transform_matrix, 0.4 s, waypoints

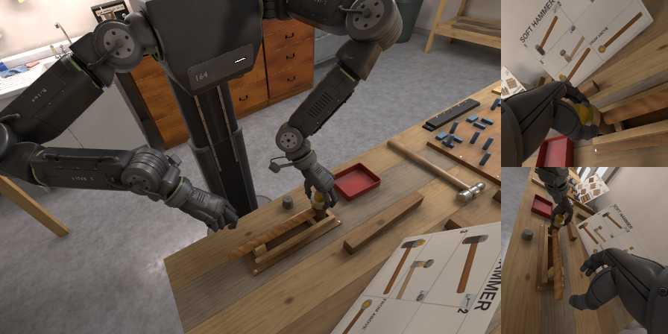R 383 -212 200, 0 0 -100, 70 71 0, 44, tips 13 11 104, 20 67 105, 5 68 105, -8 34 56, -18 33 50. L 427 57 98, 0 1 -100, -98 -21 -1, 40, tips 13 -15 104, 20 -66 106, 5 -69 105, -8 -36 47, -18 -35 43. Base. Camera 738 -272 688, -65 31 -70, 55 82 -15
right matrix: -0.711 0.703 -0.001 0.383 0.703 0.711 0.003 -0.212 0.003 0.001 -1.000 0.200; gripper: 0.044; thumb: 0.013 0.011 0.104; index: 0.020 0.067 0.105; middle: 0.005 0.068 0.105; ring: -0.008 0.034 0.056; little: -0.018 0.033 0.050
left matrix: 0.212 -0.977 0.004 0.427 -0.977 -0.212 0.006 0.057 -0.004 -0.006 -1.000 0.098; gripper: 0.040; thumb: 0.013 -0.015 0.104; index: 0.020 -0.066 0.106; middle: 0.005 -0.069 0.105; ring: -0.008 -0.036 0.047; little: -0.018 -0.035 0.043
base: 0.000 0.000 0.000

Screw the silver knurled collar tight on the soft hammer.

right matrix: -0.711 0.703 -0.001 0.383 0.703 0.711 0.000 -0.211 0.001 -0.001 -1.000 0.200; thumb: 0.013 0.010 0.104; middle: 0.005 0.067 0.105; little: -0.018 0.033 0.049
left matrix: 0.284 -0.959 0.000 0.427 -0.959 -0.284 0.002 0.058 -0.002 0.000 -1.000 0.098; gripper: 0.041; thumb: 0.014 -0.013 0.105; index: 0.020 -0.067 0.106; middle: 0.005 -0.070 0.105; little: -0.018 -0.034 0.043
